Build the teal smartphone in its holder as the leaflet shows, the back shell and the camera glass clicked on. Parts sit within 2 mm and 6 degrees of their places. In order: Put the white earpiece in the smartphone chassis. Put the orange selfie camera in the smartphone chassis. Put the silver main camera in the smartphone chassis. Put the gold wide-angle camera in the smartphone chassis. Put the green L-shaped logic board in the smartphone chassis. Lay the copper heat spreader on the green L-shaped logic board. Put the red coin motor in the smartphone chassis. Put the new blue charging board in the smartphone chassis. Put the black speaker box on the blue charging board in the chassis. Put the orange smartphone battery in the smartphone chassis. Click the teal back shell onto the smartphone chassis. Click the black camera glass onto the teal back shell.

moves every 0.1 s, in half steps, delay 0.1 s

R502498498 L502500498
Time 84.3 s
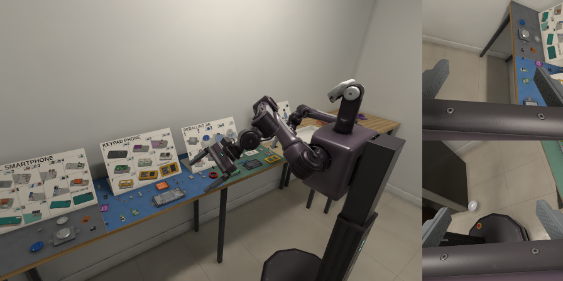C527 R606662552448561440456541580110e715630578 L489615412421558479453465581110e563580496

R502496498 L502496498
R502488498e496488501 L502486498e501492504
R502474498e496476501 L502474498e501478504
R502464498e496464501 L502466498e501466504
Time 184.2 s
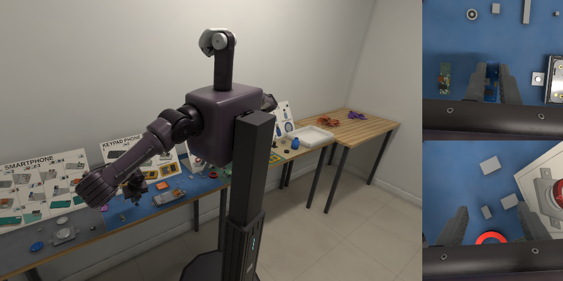C527 R491697549459591491478500597063e585598571 L413699481479592533584500554016e421611385

L576500547
L563502541
L546512530
L532524519
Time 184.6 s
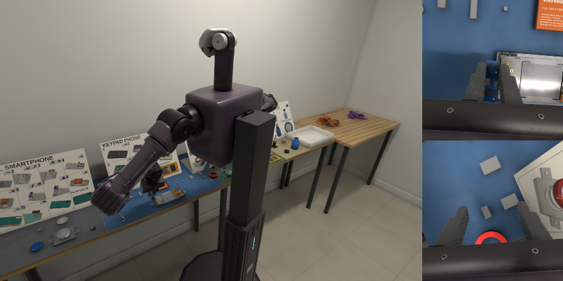C527 R491697549459591491478500597063e585598571 L428700491479592533584500554016e425622391

L518526507
L506522499
hold
L500502498
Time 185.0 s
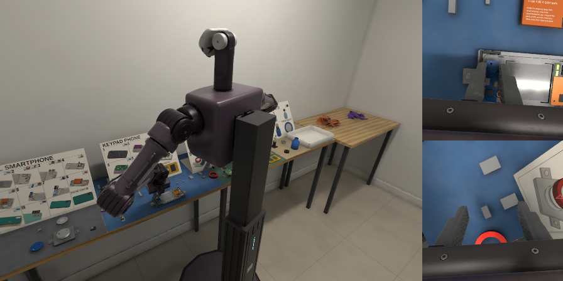C527 R491697549459591491478500597063e585598571 L431705493479592532584500554016e426624393

hold
hold
L500502498500498500500
L500506498
L502508498
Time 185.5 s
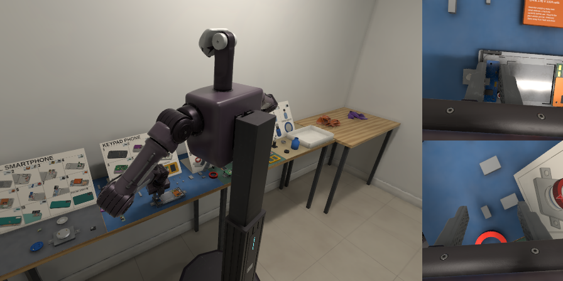C527 R491697549459591491478500597063e585598571 L431706493479592532584500555016e426624393

L502506500
L500504500
L500502498
hold
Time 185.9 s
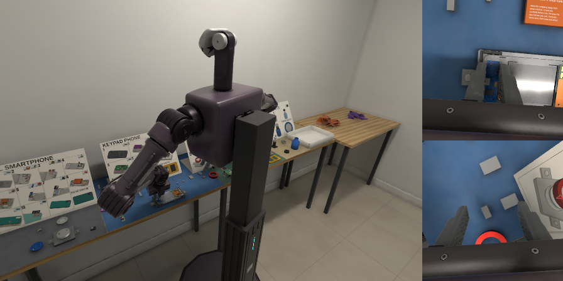C527 R491697549459591491478500597063e585598571 L431707493479592532584500555016e426624393

L502500498
hold
hold
L502500498500500500492
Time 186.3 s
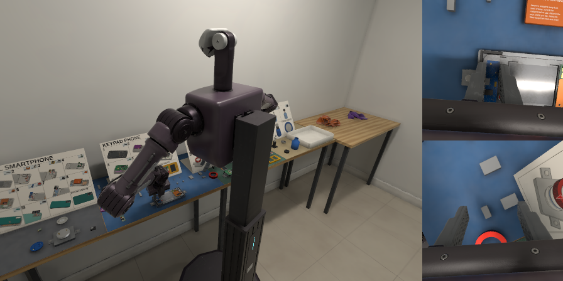C527 R491697549459591491478500597063e585598571 L431707493479592532584500555016e426624393

L500500498500500500504
hold
hold
hold
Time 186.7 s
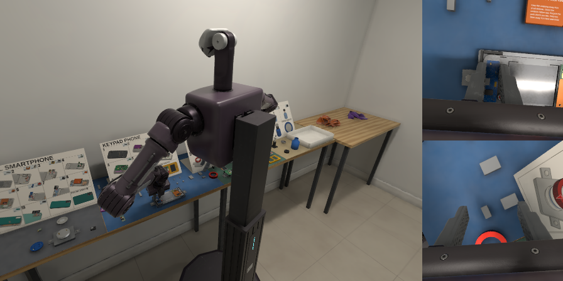C527 R491697549459591491478500597063e585598571 L431707493479592532584500555016e426624393

hold
hold
L502496498
L502482498
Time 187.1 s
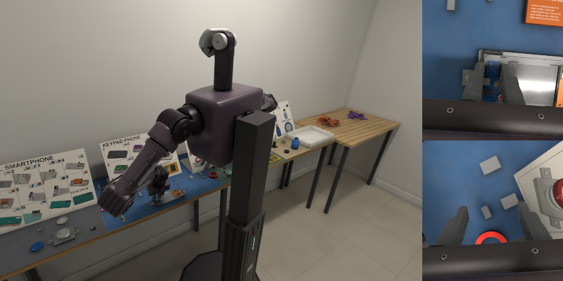C527 R491697549459591491478500597063e585598571 L431707493479592532584500555020e426624393

L497468494500496500506
L478464482500486500500
L457468465500478500500
L431482448502464500500
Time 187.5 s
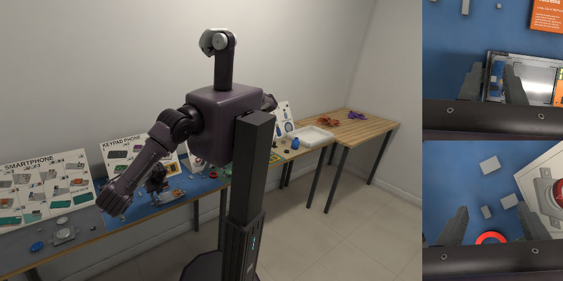C527 R492697549459591491478500597063e585598571 L426700489476592530578500563026e425621390

L410494433502452500500
L403500426500444500500
L403500424500438500500e507486480
L407498426498434500500
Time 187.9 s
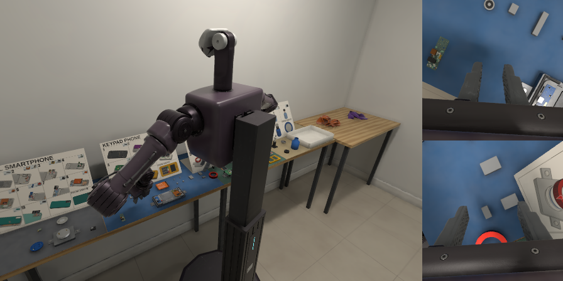C527 R491697549459591491478500597063e585598571 L405699474466592519546499589026e425614383

L411498427498436500500
L410500429500436502500
L409500427500436502500
L416498430498442500500
